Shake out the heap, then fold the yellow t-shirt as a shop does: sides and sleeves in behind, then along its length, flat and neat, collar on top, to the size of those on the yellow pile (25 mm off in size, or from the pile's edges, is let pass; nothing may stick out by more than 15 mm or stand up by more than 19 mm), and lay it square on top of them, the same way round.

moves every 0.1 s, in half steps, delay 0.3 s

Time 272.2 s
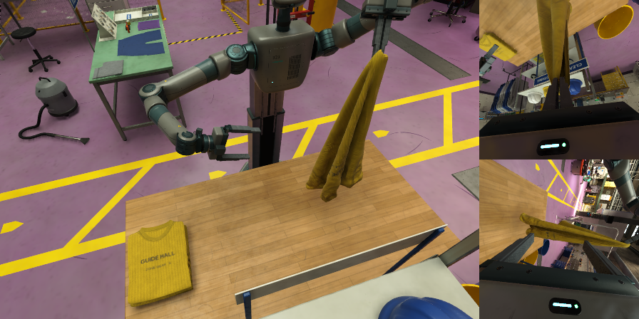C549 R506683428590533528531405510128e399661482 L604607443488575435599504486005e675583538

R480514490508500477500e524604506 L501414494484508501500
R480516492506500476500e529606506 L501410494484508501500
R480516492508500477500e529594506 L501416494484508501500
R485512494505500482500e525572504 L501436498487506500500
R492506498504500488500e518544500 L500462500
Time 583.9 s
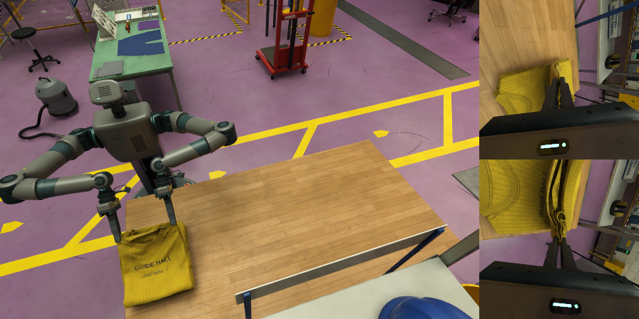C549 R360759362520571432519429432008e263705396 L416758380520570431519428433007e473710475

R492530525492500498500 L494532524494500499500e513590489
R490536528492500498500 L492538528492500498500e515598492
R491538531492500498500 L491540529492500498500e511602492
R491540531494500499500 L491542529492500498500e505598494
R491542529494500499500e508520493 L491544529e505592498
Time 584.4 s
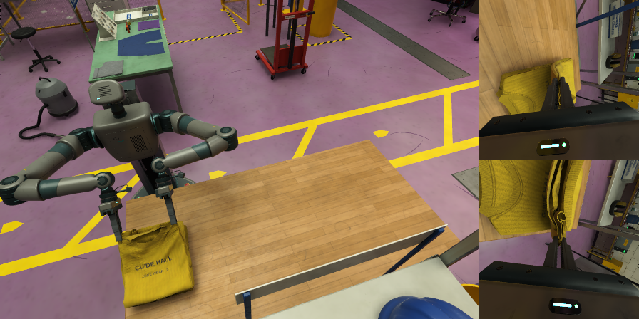C549 R359763365520568430519427434008e263707395 L416762383520569430519427434007e474718474

R491542527494500499500e511530492 L492544528494500499500e503586499
R491544527 L491544527495500497500e504578502
R491544527496500500500 L491546527495500497500e499578502
R492544525496500500500 L491546527495500497500e496572503
R492544525494500499500 L492546525e497572505
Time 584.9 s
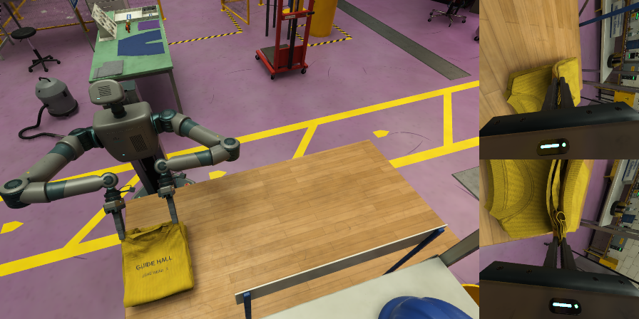C549 R358771370521565427518424438008e264711394 L414771388521565427518424437007e476736473

R495544522 L492546523494500499500e497570510
R493546521495500497500 L493548521e496568512
R494548520 L493550519494500499500e499566515
R493548519495500497500 L493548517e495562513
R493548517 L493548517496500498500e497558514
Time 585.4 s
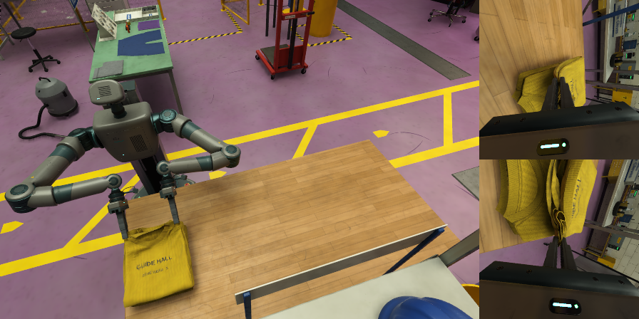C549 R357780374521562425518422440008e266717393 L413780393521563425517422440007e476750474

R494548515494500499500 L494550515496500498500e496556516
R496546512 L495550513495500497500e496552516
R497540510496500498500 L497544510e496546516
R498532508 L498534508
R497522505498500499500 L497520505
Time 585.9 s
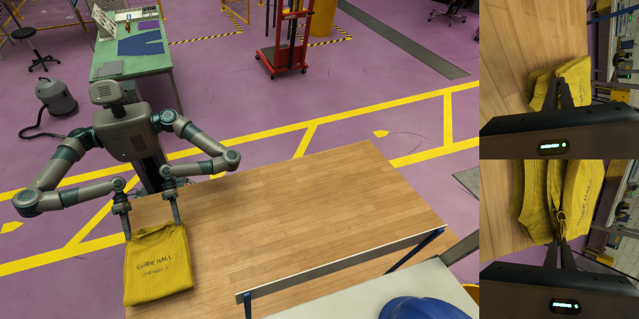C549 R356789377522560423517420442008e269725391 L412789396522561423516420442007e475761476

hold
hold
L498504504500500500500
hold
hold
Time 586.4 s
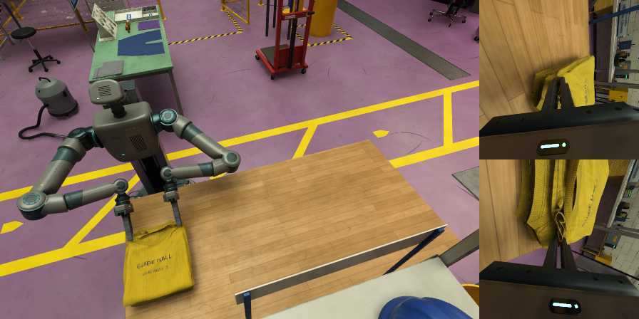C549 R355795378522558422516419444008e270730391 L412795397522559422516419444007e475768479

hold
R497498505 L498498504502500501500
R496496507502500501500 L497496505
R495494509 L495494509
R495496509502500501510 L495494509502500501507
R497494505502500501505 L496494507e496510500
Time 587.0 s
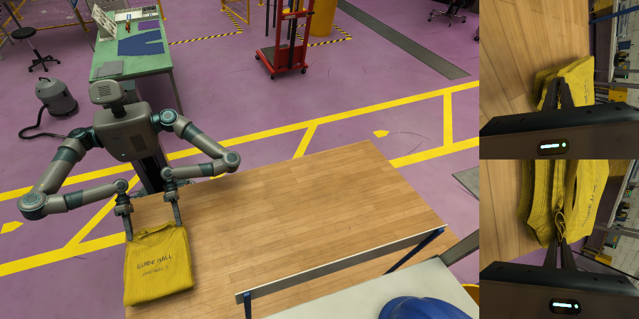C549 R355795378522558422516419444008e271730391 L412795397522558422516419444007e475768479

R499494502502500501506 L496494503502500501508e494514499
R501490498 L499490497e494512499
R500488496500500500515 L500490496502500501509
R501488494 L501488494
R501488494 L501488494500500500500
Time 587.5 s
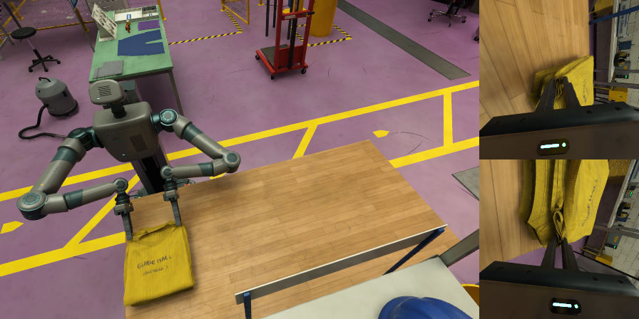C549 R355795379522559422516419444014e271730391 L412794398522559422516419444021e475769479

hold
hold
hold
hold
hold
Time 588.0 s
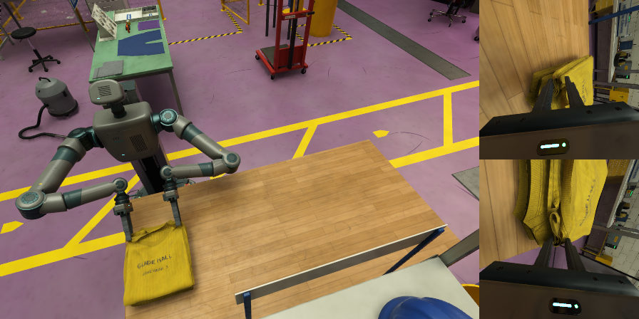C549 R356793378522559422517419443030e270728391 L412793397522559423517420443030e474769479

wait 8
R495498513503500499500 L495498513503500499500
R492498525506500501500 L492498525504500500500
R488498536508500502500 L488498536506500501500
R486498540510500503500 L486498540508500502500
R485498542512500502500 L485498542512500504500
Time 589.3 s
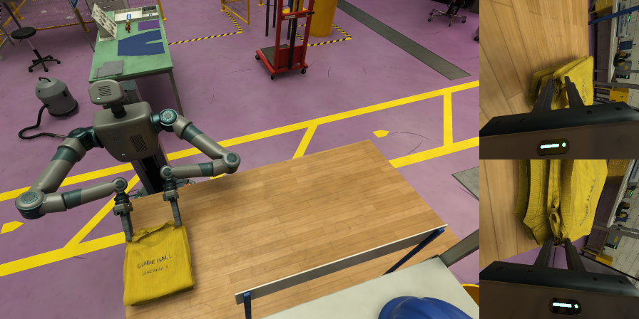C549 R355792378522559423517420443030e270728391 L412793397522560423516420443030e474769479

R485498542514500503500 L487498543516500504500
R485496542518500505500 L485496542518500505500
R487494543521500507500e498480504 L485494542522500505500
R487490543523500508500e494474503 L485490542524500506500e490494481
R488490541523500508500e491474504 L486488540524500506500e488496480
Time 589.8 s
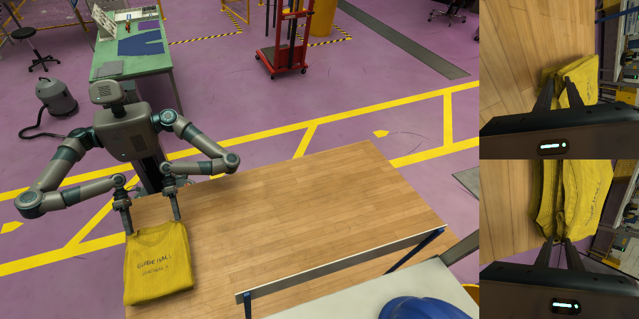C549 R353792386521566427518424437030e270727391 L409793405521565427518424437030e474768478

R491490531518500505500 L491490531518500505500
hold
hold
hold
hold
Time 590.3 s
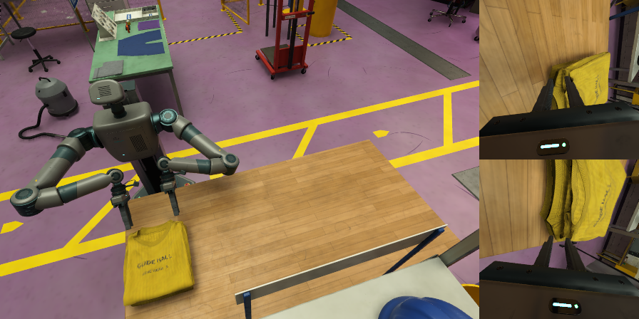C549 R351791393518576437521435427030e269723392 L407791412518576437520435427030e472767475

hold
hold
hold
hold
L498498499
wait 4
R497482505508500502500 L496482507508498502500
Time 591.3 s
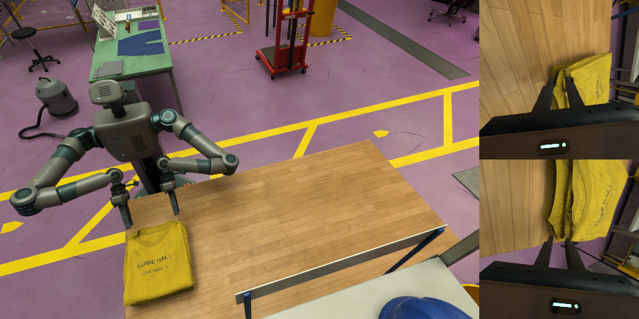C549 R351791394518577438521436426030e268723392 L407791412518576438521436426030e472767474

R494464511516500504500 L496462512513498505500
R493434514525500508500 L493434517525498508500
R492412520533500510500 L493412521533500510500
R492394523536500510500 L495400522536502510500e491412461
R494390524536500510500 L496420516528502508500e492428471
R494416520526500507500 L497450510e497456485
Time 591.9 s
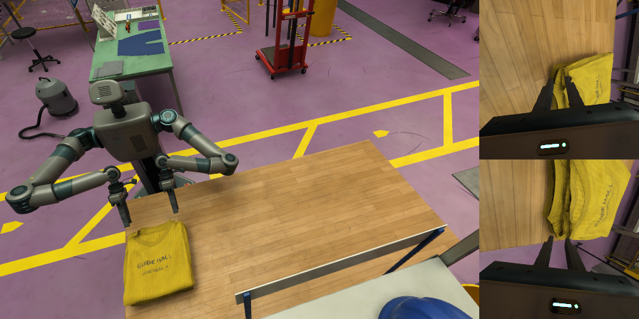C549 R350785395516582445523443421030e266719392 L407785413516582445523442422030e471763472

Le500482496
hold
R501492503 L499496502
R499496502
hold
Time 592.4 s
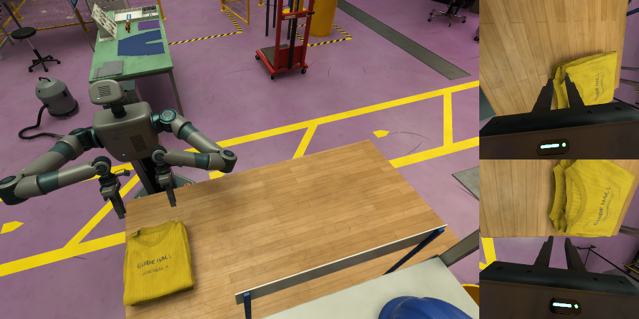C549 R349769398511591461525459412030e262707396 L406774416512589457524455414030e470751466

B499500500
B491499500
B477497500
B464494500
B462494500
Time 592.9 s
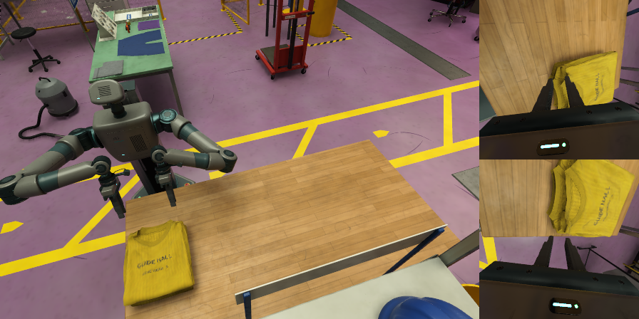C549 R349769398511592461525460412030e262706396 L406774416512589457525455414030e470751466

B471495500
hold
hold
hold
hold
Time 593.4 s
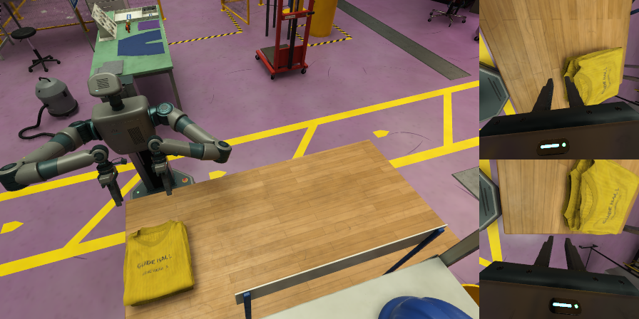C549 R341768414511591460525459412030e256706409 L398772432513589456524454414030e464751480

hold
hold
hold
hold
hold
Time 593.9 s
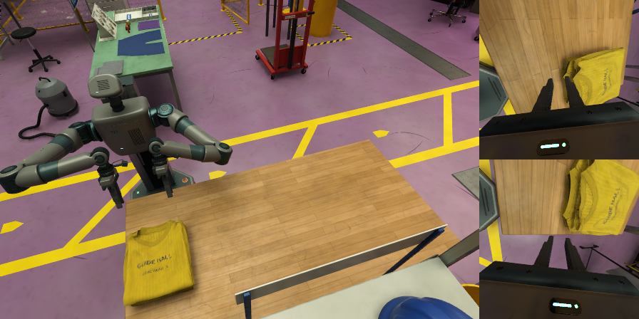C549 R343769412511592461525460412030e256706409 L400774429512589457525455414030e463751480

hold
hold
R504500493498498499510 L498504490494502499500e505502507
R511502479 L499510477488506498500e511502514
R522506462498496499500 L500520457478510495500e518504525
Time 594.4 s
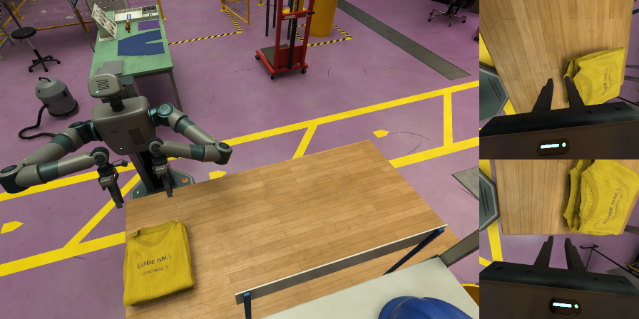C549 R342769412511592461525460412030e256706409 L399774429512589457525455414030e463751480

R531508449496494498500 L498526443471514494500e517518527
R538508441495492497500 L498532434466516491500e517534529
R538510436495492497504 L498534431463516492500e513550532
R537516434496492498500 L495536436465514493500e511556531
R531524433500494500500 L492536446467512494500e506554528
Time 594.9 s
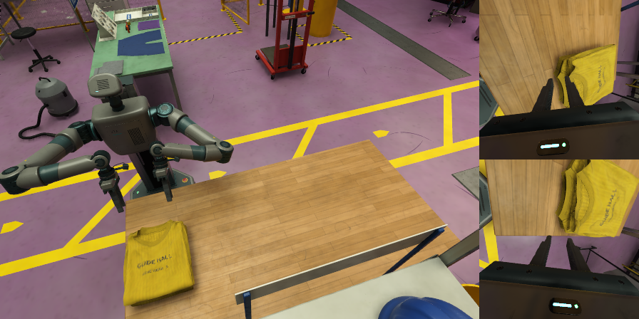C549 R345770407512591461527459413040e256708409 L399776424512585449520447417030e465751483

R529532432502494501500 L490538454469508495500
R526536432 L488538462471506496500
R522532441502496501500 L489532469475506496500
R515526454502496501500 L490526477481504497500
R508516472 L494514486488504498500
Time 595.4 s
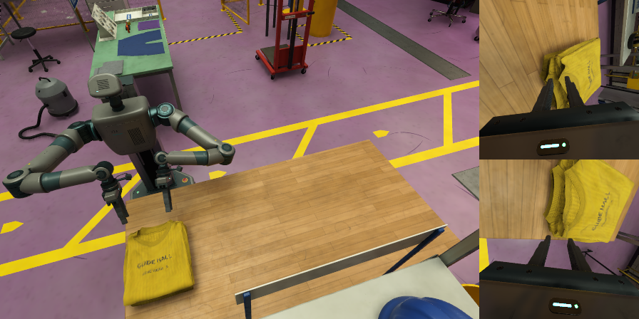C549 R353774393514591461531458415044e259713407 L399784411510570429510428431030e467761488

R503508486
R500500496
L497500501
hold
hold
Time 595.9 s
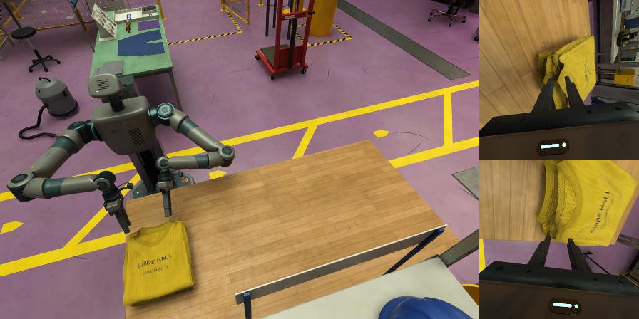C549 R356779385514592462533460415044e261717406 L398789407509562422507421439030e467768491

R498514495510504503496 L497512492500498500500
R499530488521508507500 L496522482
R499546484529512509500 L497524471
R500550482529512509500 L500516466
R499546488523510508500 L501506464e493498487
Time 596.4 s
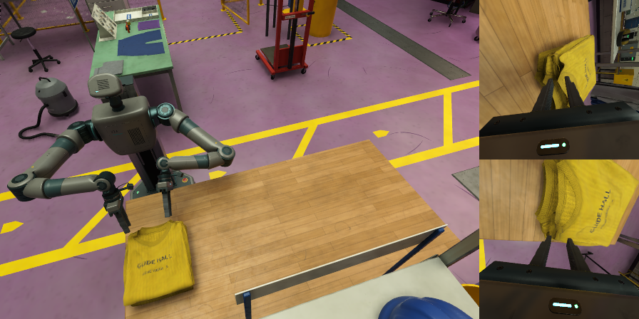C549 R356780385513592464533461414040e261717406 L397790406510561422508421439030e467768491

R499536493516506504500 L501500469
R499530497508502502497 L500494473
R499524497 L501490480
R500520500 L501488485
R500514500 L501488489
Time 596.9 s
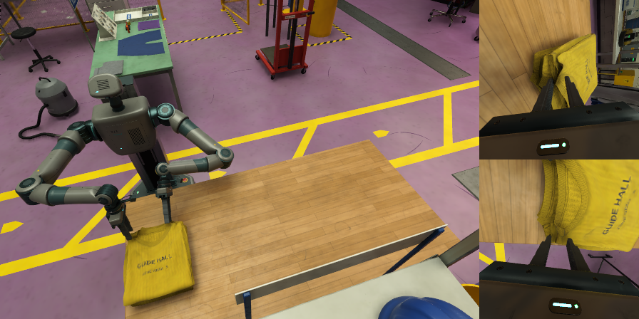C549 R356789382507598479528478407040e266723405 L397793400510562422508421439030e465770489

R499508502 L499490493
hold
hold
hold
hold
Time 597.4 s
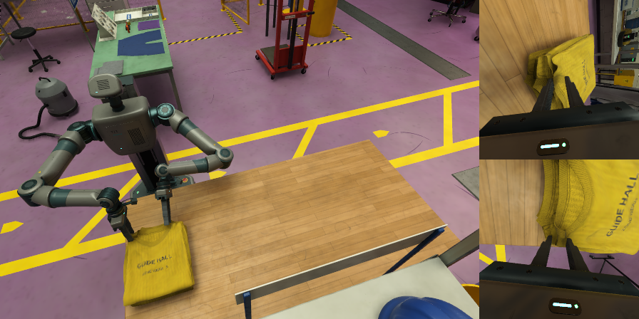C549 R356792381507598480528479406037e267725405 L398791397510562422508421439030e464769488

R498500504504500502497 L498498504500500500497
R497500505507500504497 L500500504
R496500507509500505497 L499502506500500500497
R497498505509500505500 L499504506
R497498505508500502497 L498504508500500500497
R497498505506500501500 L498504508
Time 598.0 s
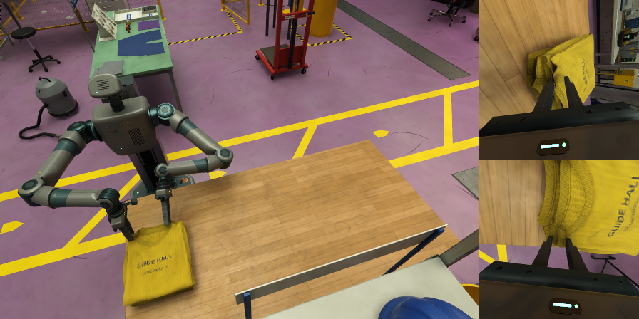C549 R356792382506598482529481406031e267726405 L398791397510562422508421439024e464769487

R498498504506500501497 L498504508500500500497
R497498505 L497504505
R497498505505500503497 L497506505500500500497
R496500507505500503500 L497504505
R496500507504500502497 L497504505501500498497
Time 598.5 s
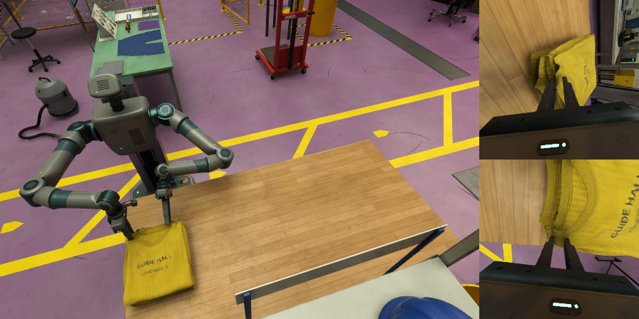C549 R356792382504599487529486405025e269726405 L398792398510562422508421439018e464769488

hold
R497498505502500501497 L498500504500500500497
hold
R498498504500500500497 L499498502500500500497
hold
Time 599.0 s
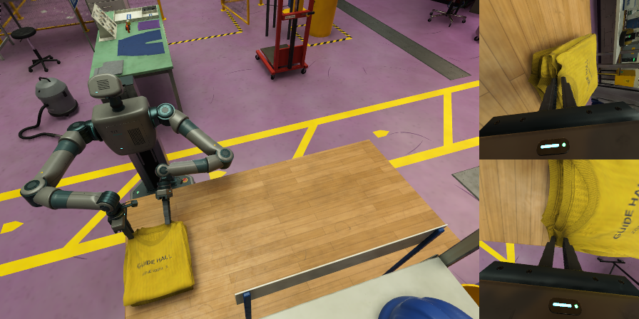C549 R355793383503599489529489405016e270726405 L398793399510562422508422439008e464770488

R499498502500500500497 L499498502500500500497
hold
R499498502500500500497
L499498502500500500506
R498498504500500500497
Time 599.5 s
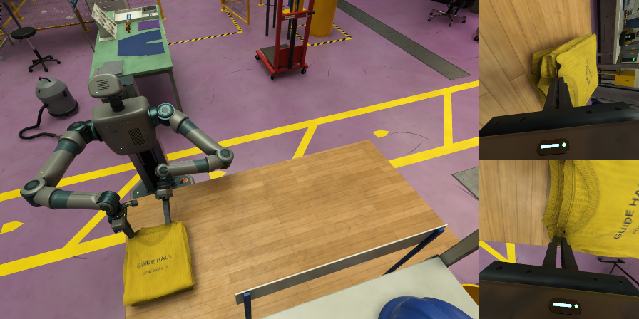C549 R355793384503599490529489405010e270726405 L398793399510562422508421439002e464770489

hold
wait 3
R499498502501500498506
hold
R497498501498500499500
R497496501496500498500 L496496503
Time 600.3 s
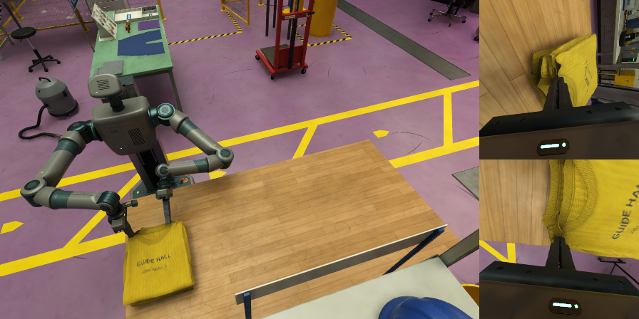C549 R355793384502599490529490405003e270726405 L398793399510562422508421439003e465770489

R496492503492500498500 L498490504
R498484504487500495500 L497484505
R497480505482500495500 L496478507
R495476504479500493500 L496476507
R495476504477500492500 L495476509498498499500
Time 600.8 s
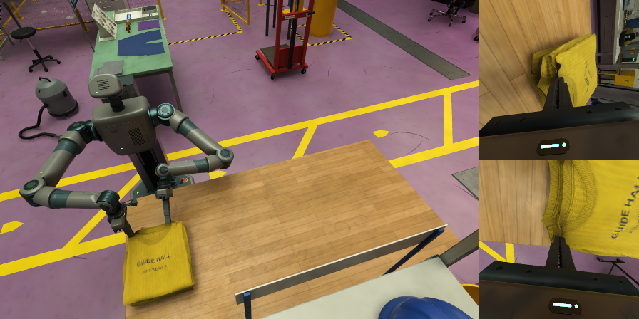C549 R355792384504599488529488405003e269726405 L398793399510562422508421439003e464770489

R495474504477498492500 L498474508e499486493
R497474505477498492500 L498474508e499484493
R497474505477498492500 L499474506e501482494
R497474505480500492500 L499474506500498500500
R498474504480498492500e485484503 L497476505500496500500
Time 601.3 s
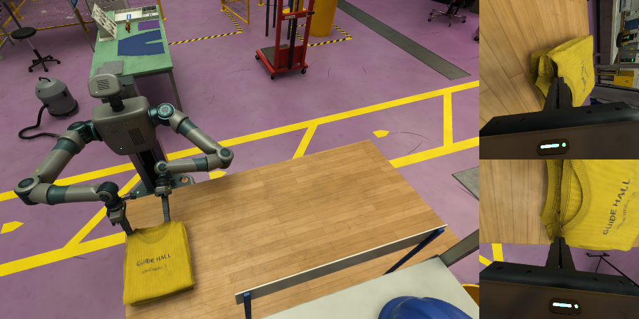C549 R355788384508596474528473408003e265723405 L397789400510561422508421439003e464769488

R496474503479498493500 L497474505
R496474503477498492500 L497474505500496500500
R495476504477498492500 L500474504
R495476504477498492500 L498476504501496498500
R496478503477498492500 L498478504
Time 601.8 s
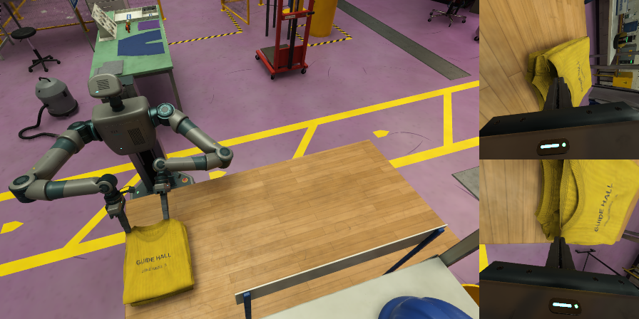C549 R355783385513591460528458413003e261719406 L397784401512561422509421439003e464765486

R495488504477498492500 L497488505
R495502504477498492500 L496502507500498500500
R496514507477498492500 L498514508
R496522507477498492500 L498522508498496499500
R495524509477498492500 L498524508
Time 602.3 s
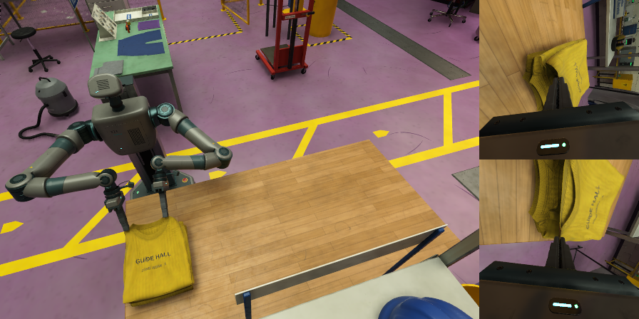C549 R354780385518583447526444421003e259718406 L397780401514562423510421439003e463763484

R497524510477498492500 L495526509e498514504
R495526509480500492500 L495526509500498500500
R495526509483500493500e506526497 L496528507
R496530507485500494500 L498530508
R496528507487500495500 L499530506
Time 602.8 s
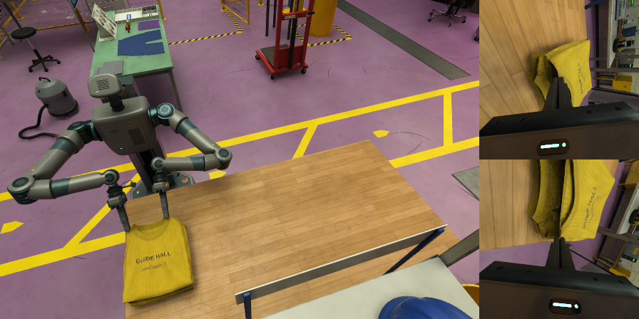C549 R353784386522574436524432431003e258722406 L397784403515561422511421440003e463766484

R497524505490500497500 L499526506
R497518505492500498500 L498520504
R497512505 L498512504
R498506504
hold
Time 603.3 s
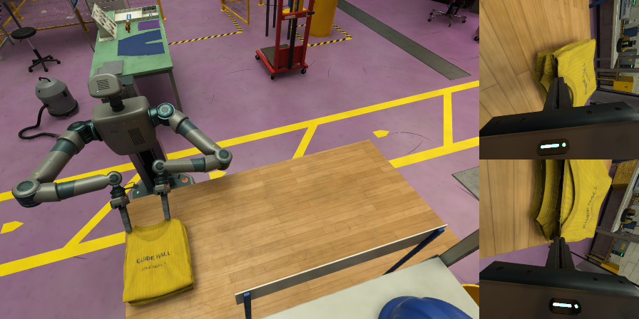C549 R353790387525565429521424438003e259727405 L397791404515561423511421440003e463769486

hold
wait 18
R500496500501500498510 L498494499500500500510
R501492498501500498517 L499492497499500502517
R500490496 L499488493
R500490496 L498488495
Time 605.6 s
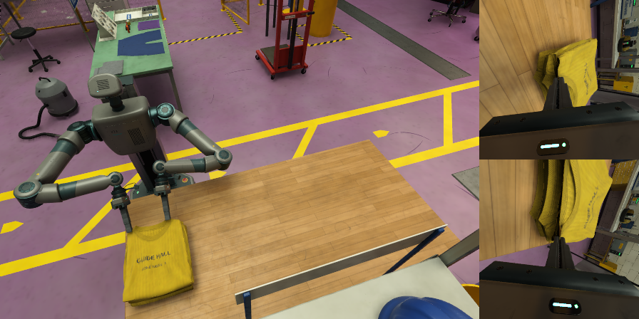C549 R353791387525564428521423439003e260729405 L397792404515561423511421440003e463770486

R497492505 L498492504502500501500
R494494520500500500504 L493498517504500500504
R490496533504500502500 L491502529509502500500
R487496543507500504500 L490500537511504501500
R484494548512500504500 L489496542516506504500e506480501
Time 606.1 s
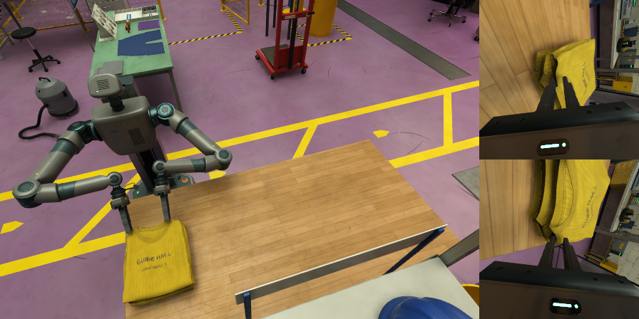C549 R353790386525564428521424439020e259728405 L397791403515561422512421440020e463770486

R486492549513500505500 L489492544519506503500e506474497
R488492536512500504500 L491490531
R492494523507500504503 L494492520511502501503
hold
L498498504
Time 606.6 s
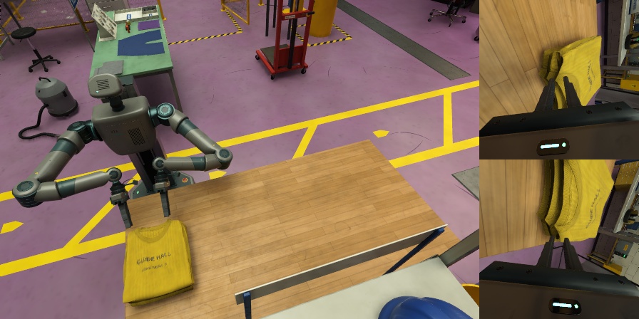C549 R351789394524568431522427435024e259727405 L395791409512568427511426433024e463768486

L499498502500500500500
hold
hold
hold
R495486504506500501500 L499484506506502501500
R491472509512500504500 L500468509512504502500
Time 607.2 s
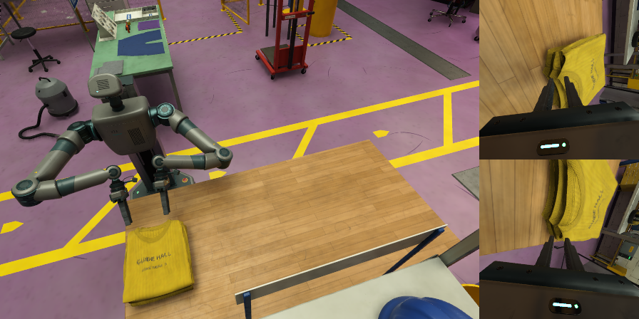C549 R350789396523571433523429433027e260726405 L395790412511571430511429430027e463766485

R485448515520500506500 L502444514521508502500
R480432521527500509500e477438513 L503424520528510503500
R480416521530500511500e474426516 L504410522532510503500
R480408521533500510500 L504402522534510504500e498408474
R485400517533500510500 L505396521534508504500e499386479
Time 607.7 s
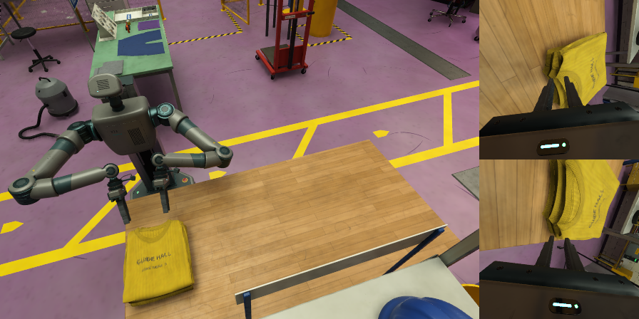C549 R349784398522575438525434429027e258723406 L395785413509576435510435425027e464762484

R486396513531500509500e486454513 L507394517532506503500e502366488
R491392509530500511500e495438518 L508390515530506502500e500352496
R491392509528500510500 L509390514530504502500e495348504
R492390507528500510500 L509390514530504502500e489352508
R491390509528500510500 L509388514530504502500e483356511
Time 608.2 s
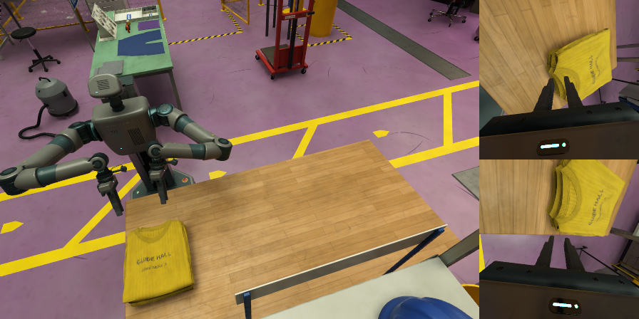C549 R346766400516588455529453417027e254709409 L396767416504588453507453412027e464743480

R489390508528500510500 L509390514529504501500e475360514
R490394506527500509500 L508392511529504501500e470372514
R492406507523500508500 L508406511524502501500e469388516
R493426505518500505500e519460516 L506422510520502501500e472410515
R495452504512500504500e513470514 L503450508e481442510
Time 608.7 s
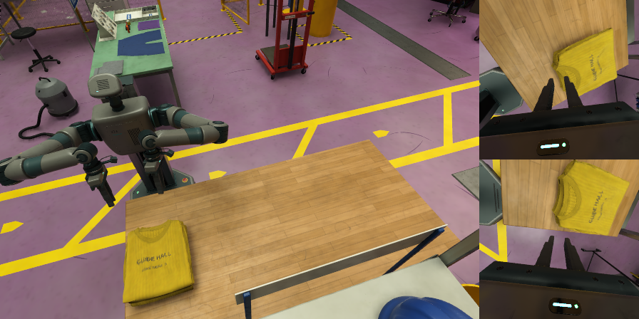C549 R344748401510595472531470410027e255698413 L398748418502595470504470405027e462714482

Le489472503
hold
hold
L500498500
hold
